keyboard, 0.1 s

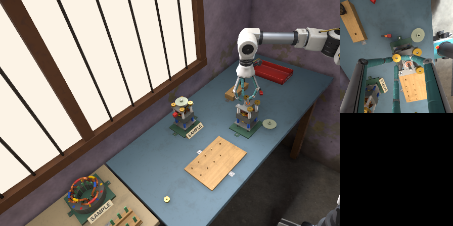R 247 833 944, 1 100 0, -2 0 -100, 26, tips 0 -18 198, 21 9 200, -15 9 199. Base. Camera 1004, -10 68 73, 99 15 0

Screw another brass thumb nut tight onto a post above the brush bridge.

> d10 r1 s1 x5 index -5 4 0
